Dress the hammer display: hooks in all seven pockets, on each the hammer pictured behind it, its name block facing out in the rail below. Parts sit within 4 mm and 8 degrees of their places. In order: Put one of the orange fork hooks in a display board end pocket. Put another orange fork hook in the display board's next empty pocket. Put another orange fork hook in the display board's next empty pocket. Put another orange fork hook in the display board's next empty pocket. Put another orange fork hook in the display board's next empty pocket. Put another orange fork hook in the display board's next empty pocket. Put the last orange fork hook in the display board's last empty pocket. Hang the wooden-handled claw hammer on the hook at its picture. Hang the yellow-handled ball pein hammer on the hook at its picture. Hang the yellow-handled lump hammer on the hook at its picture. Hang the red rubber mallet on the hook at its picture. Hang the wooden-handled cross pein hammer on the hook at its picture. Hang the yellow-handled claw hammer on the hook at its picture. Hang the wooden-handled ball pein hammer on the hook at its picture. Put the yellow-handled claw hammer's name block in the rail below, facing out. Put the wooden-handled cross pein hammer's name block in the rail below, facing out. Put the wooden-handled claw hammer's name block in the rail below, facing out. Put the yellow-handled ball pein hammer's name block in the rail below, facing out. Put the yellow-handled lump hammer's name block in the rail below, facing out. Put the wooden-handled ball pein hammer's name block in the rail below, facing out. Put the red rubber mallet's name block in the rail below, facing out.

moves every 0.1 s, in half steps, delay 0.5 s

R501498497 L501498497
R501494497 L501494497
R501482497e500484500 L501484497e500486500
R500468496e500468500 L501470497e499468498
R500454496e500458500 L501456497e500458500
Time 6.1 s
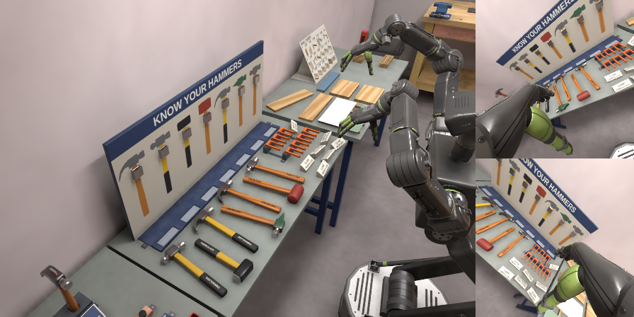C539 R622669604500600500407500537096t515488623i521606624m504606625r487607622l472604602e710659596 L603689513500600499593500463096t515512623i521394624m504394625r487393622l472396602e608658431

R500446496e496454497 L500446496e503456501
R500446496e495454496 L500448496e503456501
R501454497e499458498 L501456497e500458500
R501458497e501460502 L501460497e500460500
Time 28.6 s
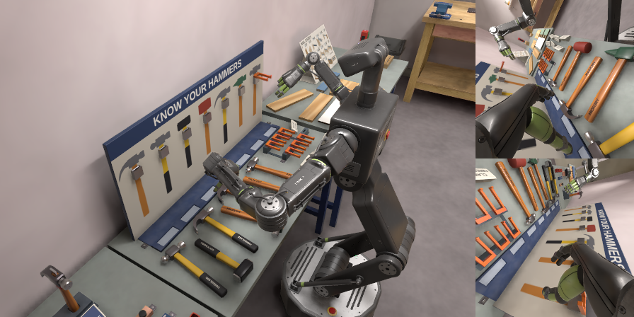C539 R553733668448578533447501415054t515512624i524582626m506581625r490540566l479539560e640736642 L484747519475594523432500427096t515512623i521394624m504394625r487393622l472396602e520699432

R513600491503500505500
R508588494
R505568497503502501500
R502548499
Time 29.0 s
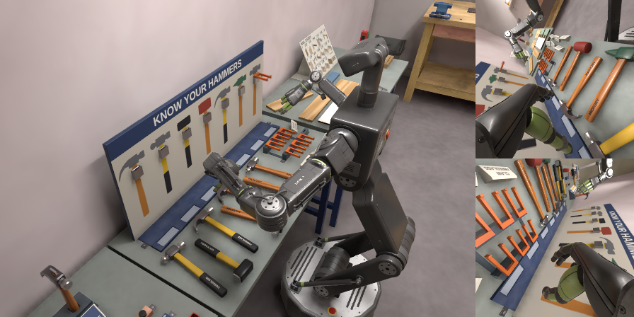C539 R558756664446577534447500415054t515512624i524582626m506581625r490540566l479539560e649746630 L484747519475594523432500427096t515512623i521394624m504394625r487393622l472396602e520699432

R502524499500500500500
hold
hold
hold
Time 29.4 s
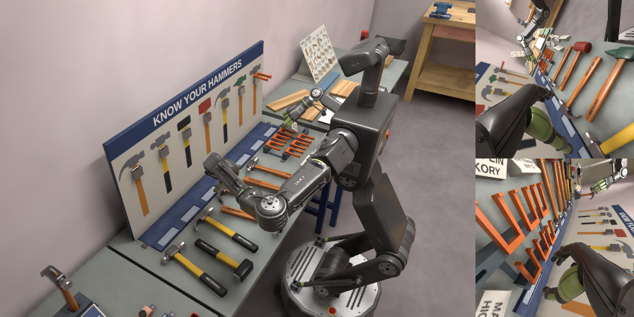C539 R559776663444575535447500415054t515512624i524582626m506581625r490540566l479539560e652752621 L484747519475594523432500427096t515512623i521394624m504394625r487393622l472396602e520699432

R502498499
R502500499
R504510498
R504520500
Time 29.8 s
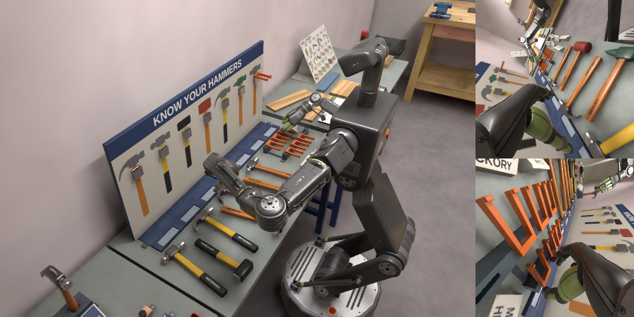C539 R559779663444575535447500415054t515512624i524582626m506581625r490540566l479539560e652752620 L484747519475594523432500427096t515512623i521394624m504394625r487393622l472396602e520699432

R504526500501498502500
R502524499
R502514499500500500500e494508492
hold
hold
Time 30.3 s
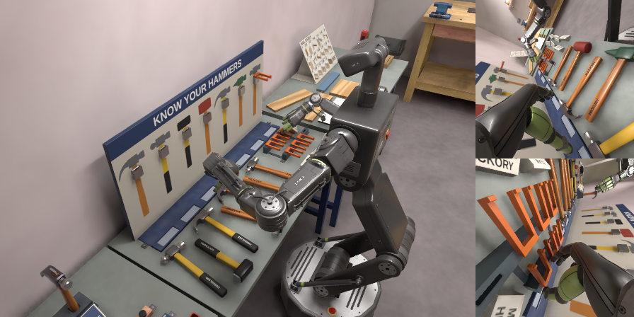C539 R560781663444575535447500415054t515512624i524582626m506581625r490540566l479539560e652753620 L484747519475594523432500427096t515512623i521394624m504394625r487393622l472396602e520699432

hold
hold
R502498499t500505500i500495500m500495500
hold
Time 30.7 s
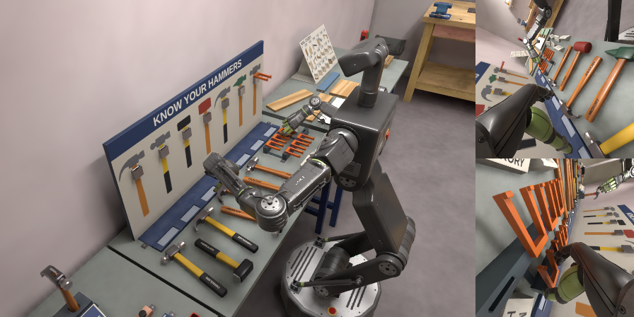C539 R560785663444575535447500415054t515512624i524582626m506581625r490540566l479539560e651754618 L484748519475594523432500427096t515512623i521394624m504394625r487393622l472396602e520700432

Rt500505500i500495500m500495500
Rt500504500i500494500m500495500
Rt500504500i500494500m500499500
Rt500505499i500497499m500497499
Rt501516497i499493498m500493498r500500498l500501498
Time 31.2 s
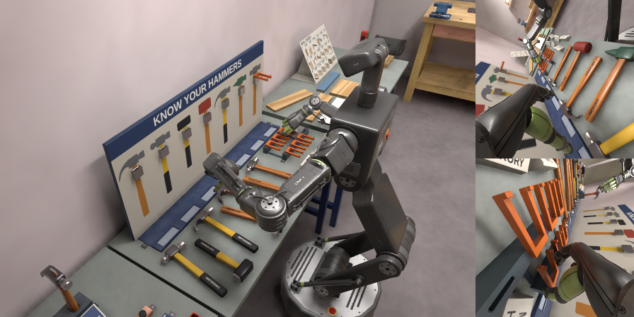C539 R560785663444575535447500415047t515516625i524578626m506578626r490540566l479539560e651754618 L484747519475594523432500427096t515512623i521394624m504394625r487393622l472396602e520700432

Rt502526493i498488497m500488496r500500497l501500497
Rt503528493i498486497m500486496l501500497
Rt503528493i499484497m500485496r500500497l501501497
Ri499484497r500500497l501500498
Rt502528492r500500497l500500498
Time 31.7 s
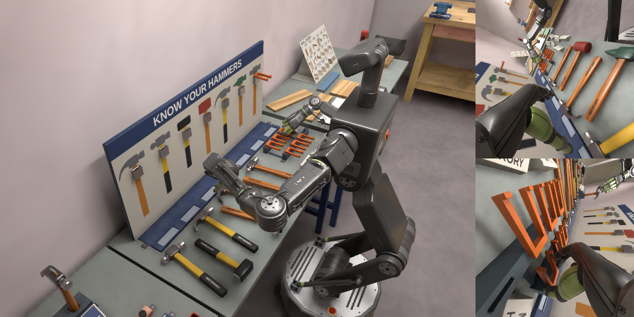C539 R560785663444575535447500415042t515518624i524575625m506575625r490540565l478539559e651754618 L484747519475594523432500427096t515512623i521394624m504394625r487393622l472396602e520700432

Rr500500497l500500498
R503494501
R503476501r500501497l500501498
R502454499
R502436499
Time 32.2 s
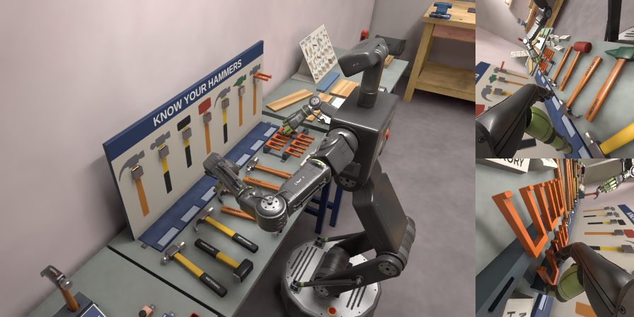C539 R560785663444575535447500415040t515519624i524574625m506574625r490540561l479539555e651754618 L484747519475594523432500427096t515512623i521394624m504394625r487393622l472396602e520700432

R497428499r499501499l500501499
R483416498
R469404493
R459400490t503528492r500501499
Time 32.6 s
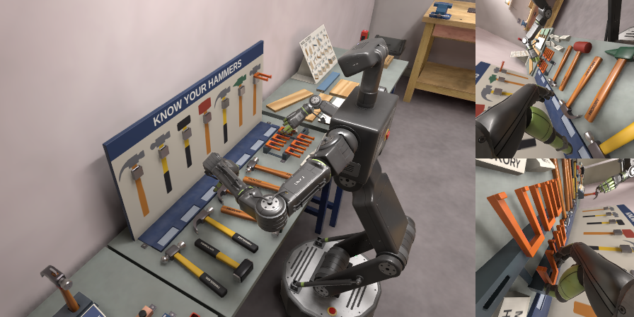C539 R560780663444575535447500415040t515519624i524575625m507575625r491541557l479540552e652753620 L484747519475594523432500427096t515512623i521394624m504394625r487393622l472396602e520700432

R451398487e444476540
R449400484
R447400480
R449402479499500498500
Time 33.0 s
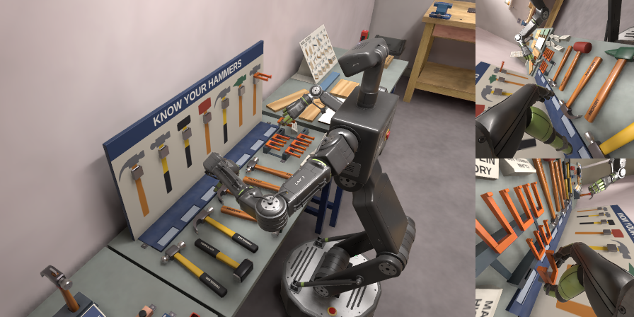C539 R556763663444575535447500415040t515519624i524575625m507575625r490542557l478541551e649749626 L484747519475594523432500427096t515512623i521394624m504394625r487393622l472396602e520700432

R447400480
R446400478
R447404476e416452521
R444402475
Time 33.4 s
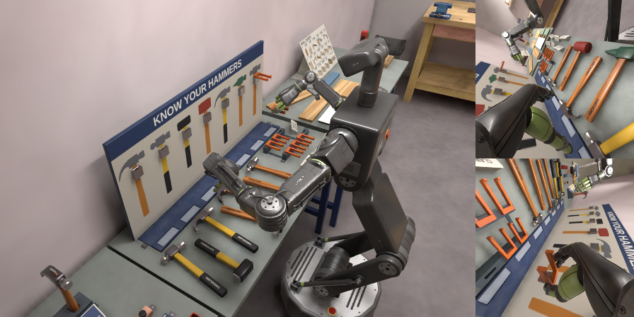C539 R545741659445575535447501415040t515519624i524575625m507575625r490542556l478541551e637743635 L484747519475594523432500427096t515512623i521394624m504394625r487393622l472396602e520699432

R442404476498498501500
R442410479
R440422484
R439448500
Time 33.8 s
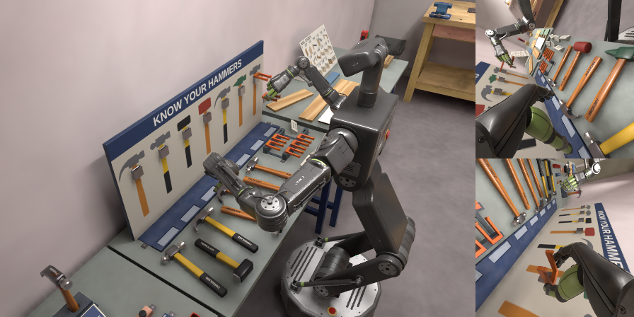C539 R533720655446576535447501415040t515519624i524575625m507575625r490542556l478541551e620733642 L484747519475594523432500427096t515512623i521394624m504394625r487393622l472396602e520699432

R442476514
R452498520
R465506523
R481504516
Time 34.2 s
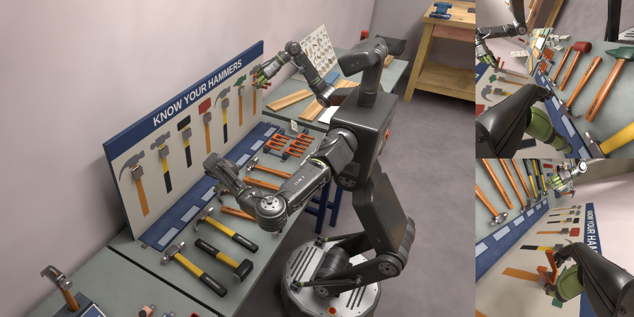C539 R519702650445577534447501415040t515519624i524575625m507575625r490542556l478541551e603719644 L484747519475594523432500427096t515512623i521394624m504394625r487393622l472396602e520699432

hold
hold
hold
hold
